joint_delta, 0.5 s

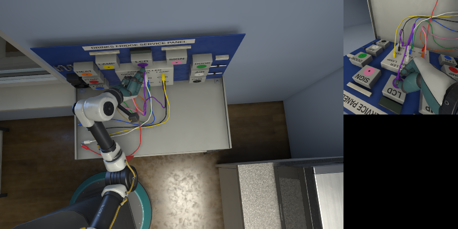R joints 30 22 104 -15 -98 -149, 521 -495 333, 69 -72 -5, -11 -3 -99, 1, tips 18 35 124, 16 56 125, 7 45 63, -10 43 56, -22 42 51. Torso joints 440. Base. Camera 185 -498 1270, 17 -5 -98, -30 -95 0

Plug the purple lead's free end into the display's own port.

R516492478494512494499t501535482i507466480m500500500r500500500l501499500 B500500500
